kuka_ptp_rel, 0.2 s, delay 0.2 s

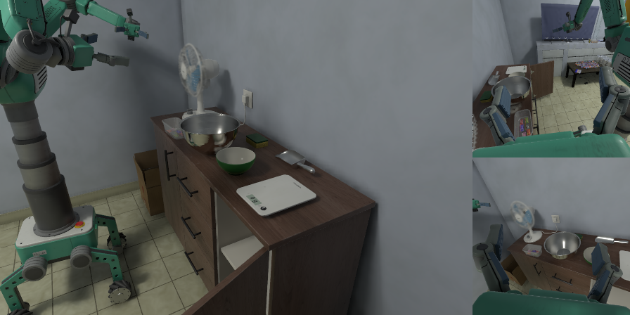R joints 157 9 -64 129 -91 105 -125, 375 -452 1224, 81 59 -8, 52 -76 -39, 116. L joints 141 43 27 100 40 -66 78, 484 193 1217, -9 -99 -6, -97 7 24, 116. Torso joints 314. Base. Camera 358 -1412 1333, 33 83 -44, 93 -37 0

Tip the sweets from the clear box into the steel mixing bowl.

R: PTP_REL {A1 0.31, A2 -0.81, A3 0.02, A4 0.71, A5 0.10, A6 -0.09, A7 -0.05}
L: PTP_REL {A1 0.11, A2 0.53, A3 -0.29, A4 -0.01, A5 -0.28, A6 -0.42, A7 -0.04}
SET_base({forward 13.1, left -53.4, turn_left 2.09})
